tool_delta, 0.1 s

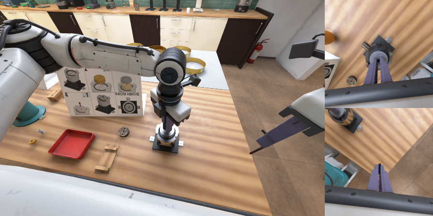R 266 267 113, 0 100 1, 94 0 35, 4. L 20 379 215, 0 100 0, 62 0 -78, 9. Base. Head 10 50. Camera 511, 0 77 64, 100 0 0

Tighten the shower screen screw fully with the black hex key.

R500500500500500500496 L499501500500500558491 B500500500 E500499
